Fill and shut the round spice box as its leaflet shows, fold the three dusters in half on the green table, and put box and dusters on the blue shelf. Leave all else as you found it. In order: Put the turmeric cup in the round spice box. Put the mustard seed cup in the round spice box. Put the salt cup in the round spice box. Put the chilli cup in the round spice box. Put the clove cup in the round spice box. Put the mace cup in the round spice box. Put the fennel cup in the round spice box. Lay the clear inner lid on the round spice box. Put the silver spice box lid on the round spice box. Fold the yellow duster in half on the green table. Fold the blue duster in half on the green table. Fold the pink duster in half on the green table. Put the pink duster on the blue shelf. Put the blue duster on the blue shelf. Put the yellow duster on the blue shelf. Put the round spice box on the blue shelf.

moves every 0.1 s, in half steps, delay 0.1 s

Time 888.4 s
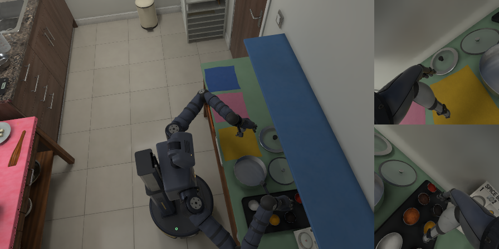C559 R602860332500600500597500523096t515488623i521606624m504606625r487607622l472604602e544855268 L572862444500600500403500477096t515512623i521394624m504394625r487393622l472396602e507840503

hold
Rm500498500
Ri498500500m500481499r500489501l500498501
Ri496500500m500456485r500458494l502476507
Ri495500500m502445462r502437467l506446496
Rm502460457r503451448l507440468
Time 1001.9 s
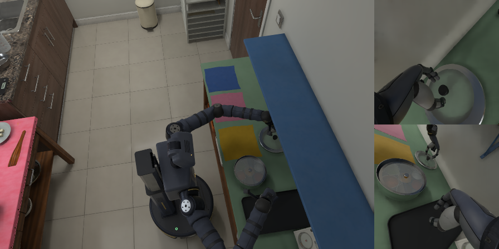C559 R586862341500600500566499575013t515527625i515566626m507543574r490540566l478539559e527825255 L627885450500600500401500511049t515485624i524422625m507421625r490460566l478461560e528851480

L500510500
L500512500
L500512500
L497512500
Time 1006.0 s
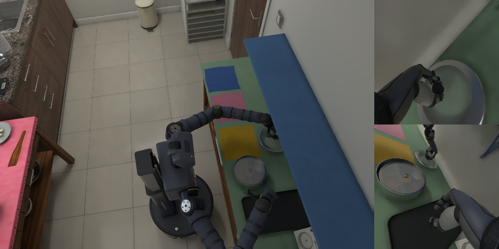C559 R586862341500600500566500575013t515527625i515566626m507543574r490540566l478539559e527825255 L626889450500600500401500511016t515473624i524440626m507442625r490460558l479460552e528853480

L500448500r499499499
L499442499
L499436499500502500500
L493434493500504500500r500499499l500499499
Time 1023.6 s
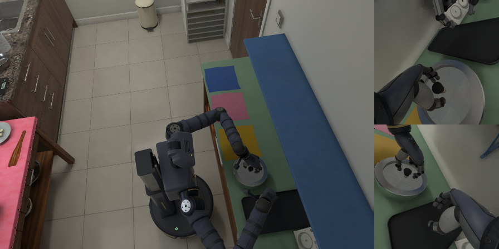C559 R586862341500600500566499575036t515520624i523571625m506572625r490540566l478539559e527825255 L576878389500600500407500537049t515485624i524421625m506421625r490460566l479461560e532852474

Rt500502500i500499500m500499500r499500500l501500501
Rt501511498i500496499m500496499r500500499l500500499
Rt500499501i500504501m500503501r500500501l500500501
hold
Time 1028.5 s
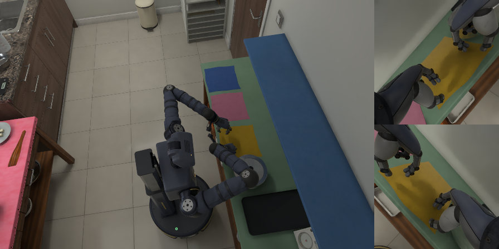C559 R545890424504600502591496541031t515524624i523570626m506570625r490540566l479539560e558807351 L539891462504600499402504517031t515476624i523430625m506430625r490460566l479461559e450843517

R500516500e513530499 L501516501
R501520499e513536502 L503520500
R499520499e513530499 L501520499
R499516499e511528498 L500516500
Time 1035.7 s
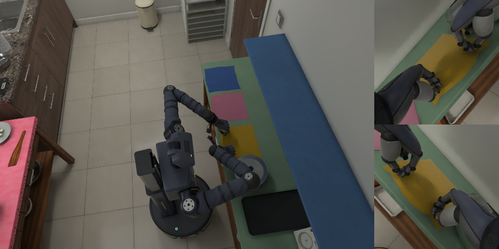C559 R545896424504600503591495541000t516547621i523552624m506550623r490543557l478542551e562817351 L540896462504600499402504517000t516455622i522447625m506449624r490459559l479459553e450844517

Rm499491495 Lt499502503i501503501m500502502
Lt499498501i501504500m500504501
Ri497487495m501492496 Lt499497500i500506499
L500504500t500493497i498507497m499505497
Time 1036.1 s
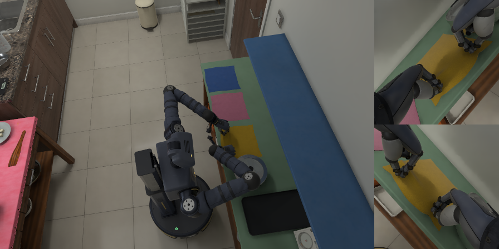C559 R544896424504600503591495541000t516549620i524552624m506549622r490543556l478542551e562817351 L540896462505600499402505517000t516457625i525449626m507451626r490460566l479461560e450844517

Lt501480492i496512496m498510494r500500497l500500498
Rt502520490i495487494m498491495 Lt503469485i495515493m498515491
R501502501 L500504500t504468484i495515493m499515491r500500497l501500497
Ri495486494 Lt504470485m500513492r500500497
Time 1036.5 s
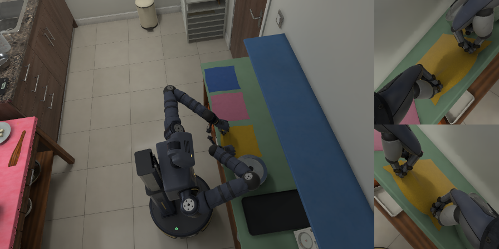C559 R544896424504600503591495541000t517548621i524552625m507547622r490543556l478542551e562817351 L539896462504600499402504517000t515454624i523449626m505455624r490460563l479461557e450844517

Li496518492r500500497l501500498
Lr500500497l500500498
Rt501521489 Li495517492r500500497l500500498
Ri495486494 Ll500500498
Lr500499497l500499498
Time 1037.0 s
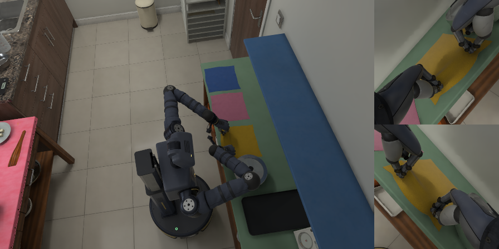C559 R544896424504600503591495541000t517548621i525552625m507547622r490543556l478542551e562817351 L540896462504600499402504517000t516453624i524451625m505455624r491460559l479461554e450844517

R503498500m498491495 L503498500l500499498
R504494499i496485493 L503494500
R504486499 L504486502r499499499l500499499
R503478500 L503478500l500499499
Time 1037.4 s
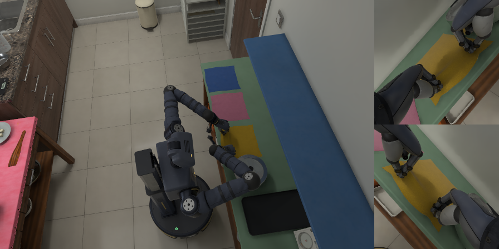C559 R545895424504600502591495541000t516551620i526549625m504545621r490543556l478542551e562816350 L540895462504600499402504517000t516453624i524450626m505455624r491459557l479460552e450844517

R504476499i495492496 L503476500r499498499
R504484499499500501500t503510494m500497499 L503484500l500499499
Lt499504501i499500500m501495502r500500502l500501502
Ri496492496 Lm501495502r500501505l501502504
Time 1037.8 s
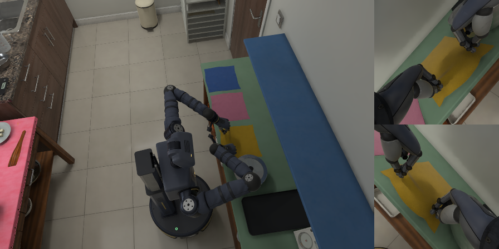C559 R546891424504600502591496541000t517557617i524546623m505541619r490543556l478542551e561814349 L541891463504600499402504517000t516453624i524450626m505455624r490458556l478458551e451844517

Lm501495501r500502507l501502506
Rt501503499i498494499m499503501r500501498l500501498 Li500501499m500497500r500501506l501501505
Rt501495503i501498501m500507503 Lt499501499i500502499
Rt501487506i502502501m500511505r500501498 Lt499500499
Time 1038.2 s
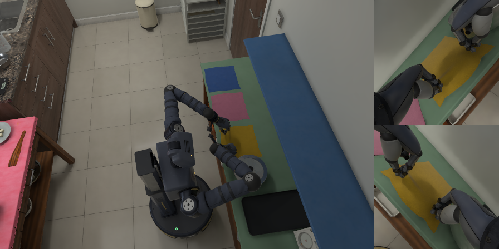C559 R546891424504600502591496541000t515556618i524548625m505541618r490544555l478543550e561814349 L541891463504600499402504517000t516455624i524448626m506451624r490460564l479461558e451844517

Rt501487506r500500501l501499501 Lt500500499i499503499m500499501
Rr500499503l501498503 Lt500499499r500500499l500500499
Rt500488505i500499500m499509505r500498504l501498504 Li499503499m499499501r500500498l500500498
Rr500498504l501499504 Lr500500497
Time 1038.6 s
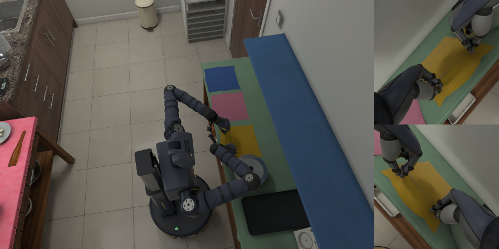C559 R546891424504600502591496541000t516554620i526550626m505543619r490543556l478541551e561814349 L541891463504600499402504517000t516455623i525448626m506452625r490459564l479461558e451844517

Ri501500500r500499503l501499503 Lt500499499r500499498l500499498
Rt499489503r500499502 Lr500499498
Rt499489503m499508504r500500502
Rl500500501
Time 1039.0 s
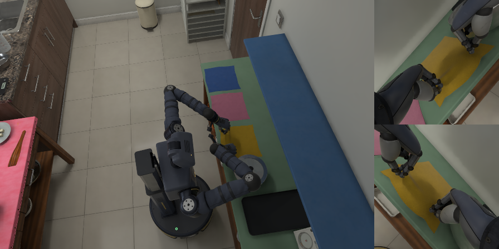C559 R546891424504600502591496541000t516553620i527549625m505544620r490541561l479540555e561814349 L541891463504600499402504517000t516455623i525448626m505452625r490459561l478460555e451844517

hold
R501500499t498490503i501501500r499500500 L501500499
R504500499l500500499 L504500499 B499500501
R507500499t498490503r500500499 L508498500i500502499 B497500502
R508498500 L511498501t500499499 B495500503
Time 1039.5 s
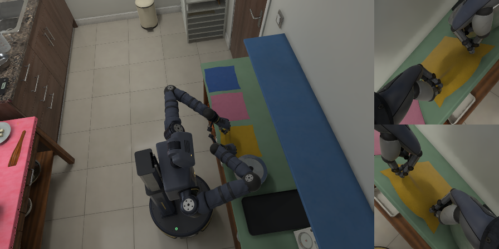C559 R546891424504600502591496541000t516552620i527549625m504544620r490541561l478540555e561814348 L541891463504600499401504517000t516455623i525448626m505452625r490459561l478460555e451844517

R511498501t497490503 L511500501 B494500504
R514500501500502500500i502502501 L516500499500502500500 B493500505
R518500500t497490503i502503501 L520500501i499501500m500498501 B492500505
R521500500500502500500 L523498498500502500500t500499500 B491500506
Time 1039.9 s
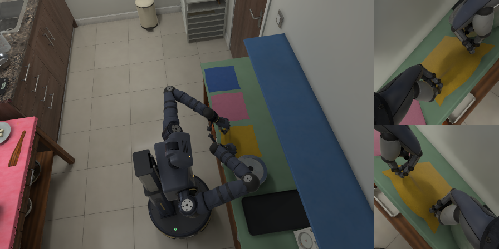C559 R546891424504600502591496542000t516552619i528549625m504544620r490541560l478540555e559815348 L540892463504600499401504516000t516455622i525448626m505452625r490459561l478460555e450846517

R523500498 L526498499 B490500506
R526500499500502500500 L528500499500502500500 B489500507
R530500497m499505503 L531500499500504500500 B488500508
R530500497500504500500 L533500498 B487500509
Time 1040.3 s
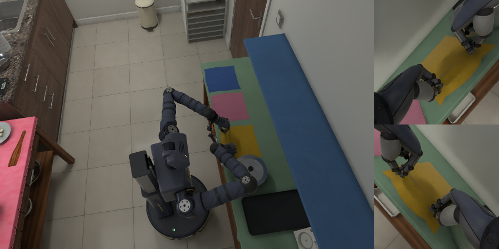C559 R546891425503600502591496542000t516549620i529551626m504547621r490541560l478540555e556815346 L540891464504600499401504516000t516455622i525448626m505451625r490459561l478460555e449850515

R530498497t497493502 L537500496501502499500 B486500509
R534498496501504499500i500499500e502498487 L540498497500504497500 B485500509
R537500496e502496485 L540498497 B484500509
R537500496500504500500i499499499 L540500497500504500500 B484500510
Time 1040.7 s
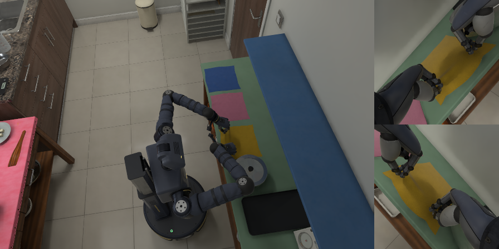C559 R545891425504600502590496542000t515544622i528551626m503550624r490541560l478540555e552815344 L540891464505600499401505516000t516455622i525448626m505451625r490459561l478460555e447854513

R537500496500504500500t498500500i498498500m499500500 L543500497 B484500511
R539500495500504500500t500512495i496493498m499494497 L545500497500504500500 B484500511
R541500495500504500500t502523489i495488496m501488493r500500499l500501499 L545500497500504500500 B483500510
R540500494500504500500t502521489r500501497l500501498 L544500495500504500500 B483500510
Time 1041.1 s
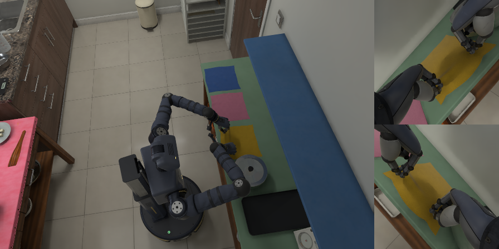C559 R546891425504600502590496542000t515549620i526546624m504549623r490541560l478540554e547816342 L540891464504600499401504516000t516455622i525448626m505451625r490459561l478460555e446857509

R540500494500504500500t500509495i498496498m498494496 L544500495501504499500 B483500511
R539500495500504500500t497501499i499499500m494498499r500501497l500501498 L545500497501504499500 B483500511
R540500497500504500500t497492502i500503501m496502501l500501498e502498490 L545500497500504500500 B483500511
R540498494501506499500 L546500494500504500500 B484500510
